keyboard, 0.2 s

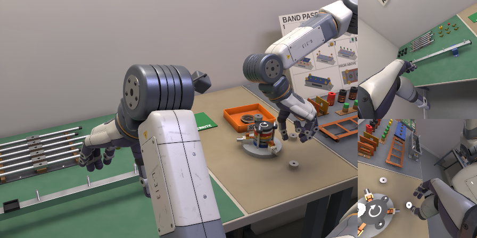R 295 572 894, -1 100 1, 100 1 0, 28, tips 15 25 124, 24 69 125, 6 68 126, -10 40 66, -21 39 60. L -91 424 544, 0 100 0, 72 0 -70, 96, tips 15 12 123, 21 -106 124, 4 -106 125, -13 -107 122, -28 -104 102. Base. Camera 665, 0 50 86, 100 1 0

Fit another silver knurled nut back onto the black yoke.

R> d6 f31 s9 q11 x1
